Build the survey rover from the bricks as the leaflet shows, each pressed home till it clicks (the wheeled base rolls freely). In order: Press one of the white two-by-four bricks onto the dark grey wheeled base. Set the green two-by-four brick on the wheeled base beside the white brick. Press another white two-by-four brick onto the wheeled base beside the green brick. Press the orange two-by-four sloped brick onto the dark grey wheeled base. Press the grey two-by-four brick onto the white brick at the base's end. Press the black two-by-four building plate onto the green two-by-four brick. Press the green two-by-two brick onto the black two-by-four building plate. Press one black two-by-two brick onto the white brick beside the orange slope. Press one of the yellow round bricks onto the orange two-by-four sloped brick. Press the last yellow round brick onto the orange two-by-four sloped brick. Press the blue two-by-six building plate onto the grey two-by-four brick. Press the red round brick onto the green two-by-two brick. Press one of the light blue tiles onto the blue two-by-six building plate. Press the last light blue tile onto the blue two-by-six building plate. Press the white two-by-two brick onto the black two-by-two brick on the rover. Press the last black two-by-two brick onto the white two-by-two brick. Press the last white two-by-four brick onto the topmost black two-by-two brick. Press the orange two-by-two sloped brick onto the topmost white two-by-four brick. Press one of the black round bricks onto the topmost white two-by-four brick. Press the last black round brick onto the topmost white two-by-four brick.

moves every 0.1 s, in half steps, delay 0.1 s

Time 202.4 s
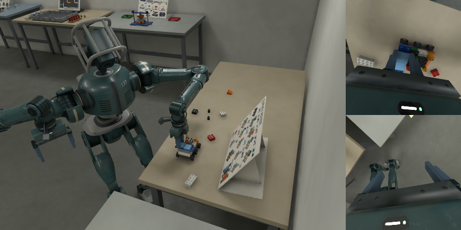C535 R376678448501600500419500442110e312653473 L492731510500600500541500591031e525669578

L500506500
hold
hold
L501508502
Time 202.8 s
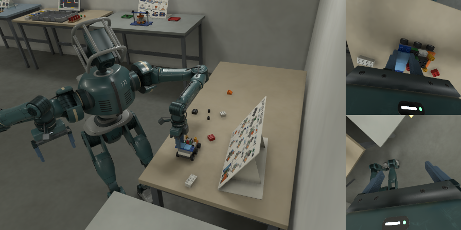C535 R376678448501600500419500442110e312653473 L492731510500600500541500591031e525669578

L501512502503500501500
L501516502
L501520502
L501520502
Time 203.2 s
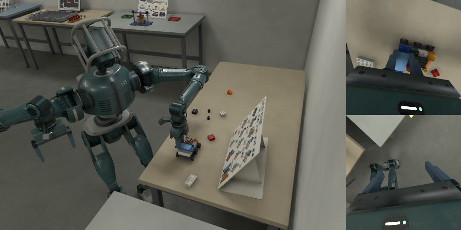C535 R376678448501600500419500442110e312653473 L492732510500600500541500591031e524670578

L501516502
L501512502
L502506504
L502504504
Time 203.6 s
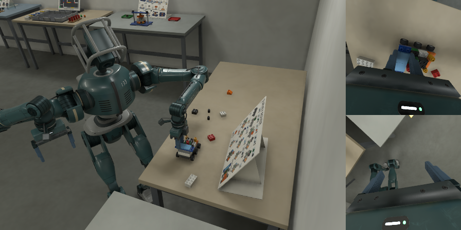C535 R376678448501600500419500442110e312653473 L492732510500600500541500591031e524670578

L501502502
hold
hold
L500502500500498500510
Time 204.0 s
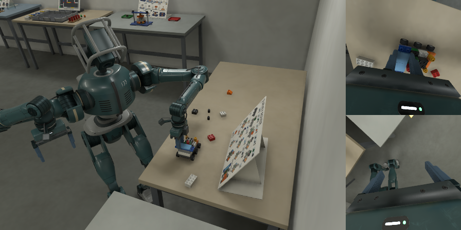C535 R376678448501600500419500442110e312653473 L493732510500600500541500591031e525670578

L500502500500498500506
hold
hold
L500494500
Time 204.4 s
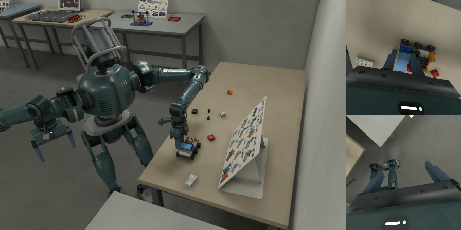C535 R376678448501600500419500442110e312653473 L493732510500600500540500592037e525670578

L500480500
L506460508
L518444524500496500500e505472533
L537452545500490500500
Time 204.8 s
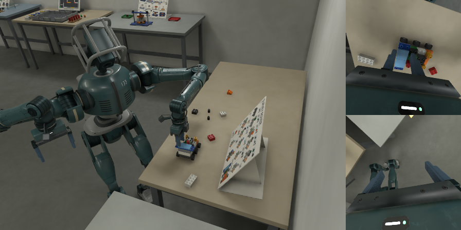C535 R376678448501600500419500442110e312653473 L493726512500600500540500592037e525668579

L554484567500484500500
L565510580501482502510
L567520585501482502500
L567520585500482500500
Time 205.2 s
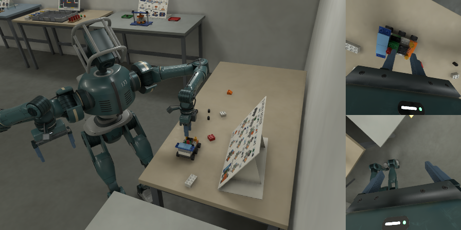C535 R376678448501600500419500442110e312653473 L505724526499600500529500596044e527668595

L567520585500482500500
L567520585500482500500
L567520585502482499500
L567520585502482499500
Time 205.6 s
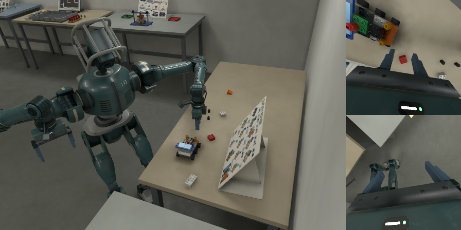C535 R376678448501600500419501442110e312653473 L519728544499600500516501599047e525673617

L567520585500482500500
L566518584500482500500
L569518584501482497500
L569520584501482497500
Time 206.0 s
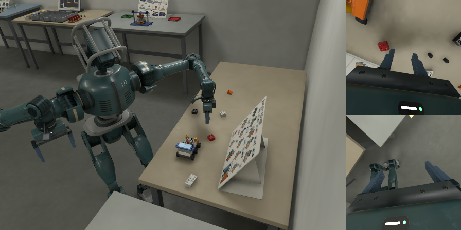C535 R376678448501600500419501442110e312653473 L533732562499600500503500600047e519676634

L567520585500480500500
L566520584500480500500
Re500498500 L567520585502482499500e474512534
L566520582502484499500
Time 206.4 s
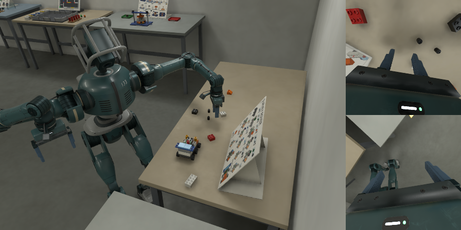C535 R376678448501600500419500442110e312653473 L548736580499600499489500599047e512678645

L564522578499484498500
L548526564502486499500
L529526537502492499500
L511520515500496500500
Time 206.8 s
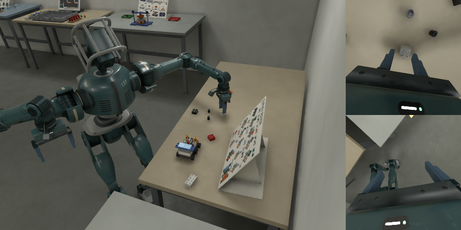C535 R376678448501600500419500442110e312653473 L559741595499600500478500598047e508679650

L504510505
hold
L499500498
hold
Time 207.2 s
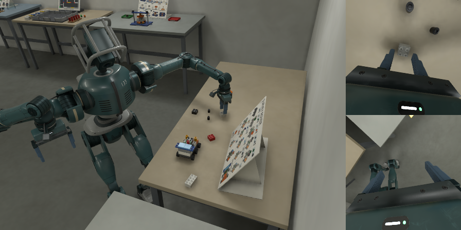C535 R376678448501600500419500442110e312653473 L560743596499600500477500597047e508679650

L499508498
L497520499502498499500
L496530500
L498530501
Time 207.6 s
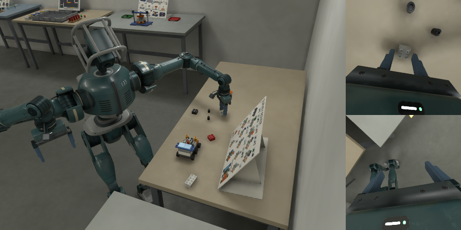C535 R376678448501600500419500442110e312653473 L560746596500600500476500597047e508679649

L500522500
hold
hold
hold
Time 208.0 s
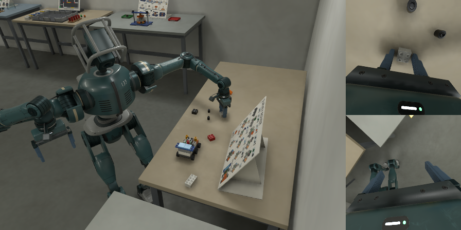C535 R376678448501600500419500442110e312653473 L559749596500600500476500597047e509679649

L500500500500500500460
L500500500500500500460
L500500500500500500460
L500500500500500500466
hold
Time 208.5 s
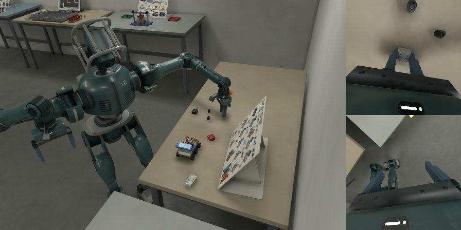C535 R376678448501600500419500442110e312653473 L559749596500600500476500597031e509679649

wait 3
L496488497
L493474490500496500500
L476464467500488500500
L456462441500478500500
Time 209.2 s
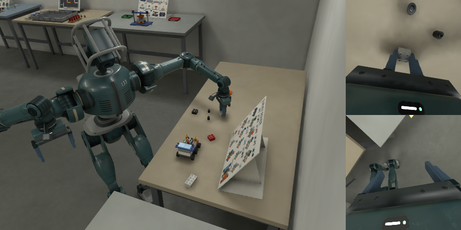C535 R376678448501600500419500442110e312653473 L559747595500600500475500597030e509679649

L443466423500474500500
L437472415500470500500
L434478414498468501500
L434478414498468501500
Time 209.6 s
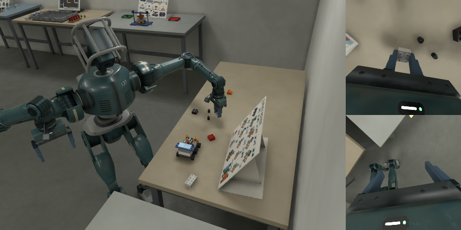C535 R376678448501600500419500442110e312653473 L550740583501600501461500592030e511678646

L434478414499470503500
L434478414501470502500
L434478414500468500500
Re502500499 L434476414498468501500e532480427
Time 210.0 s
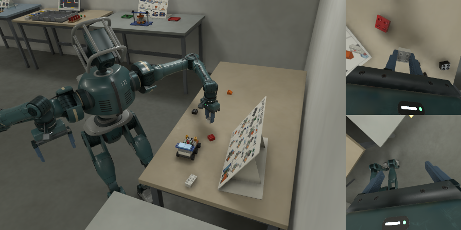C535 R376678448501600500419500442110e312653473 L534735562500600501439500579030e518677635

L434476414498468501500
L436476413500468500500
L434478414501468502500
L434478414499470503500
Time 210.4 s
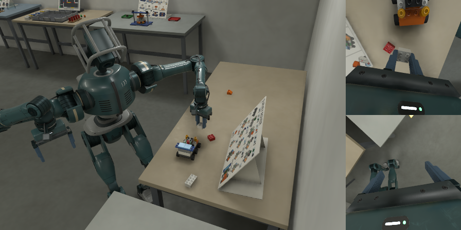C535 R376678448501600500419500442110e312653473 L520730544501600500422500563030e525672618

L438480417498470501500e509480407
L444486425498472501500e502478411
L461500446500480500500
L477514471500490500500
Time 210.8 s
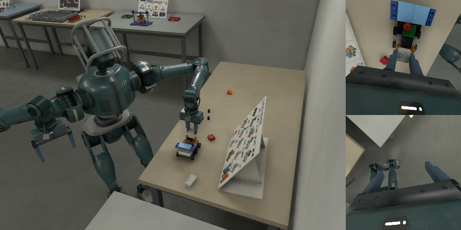C535 R376678448501600500419500442110e312653473 L507726526500600500411500545030e527668599

L493514490
L499506498
L500500500
hold
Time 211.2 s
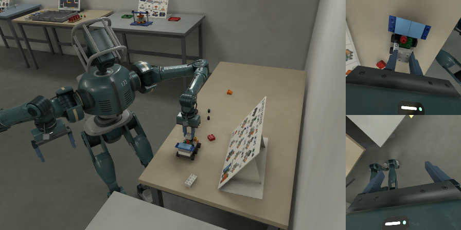C535 R376678448501600500419500442110e312653473 L505728522500600500409500541030e527668594

hold
L502504504500498500500
L503508505
L502510504
L500508500
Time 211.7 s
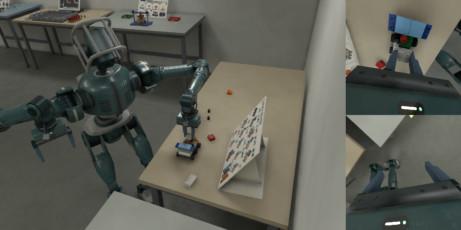C535 R376678448501600500419500442110e312653473 L505729523500600500408500540030e527669594

L499506498
L499504498
L500504500
L500504500
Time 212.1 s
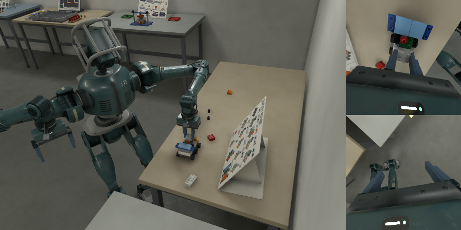C535 R376678448501600500419500442110e312653473 L505730523500600501408500540030e527669594

L500504500
L500504500
L500504500
hold
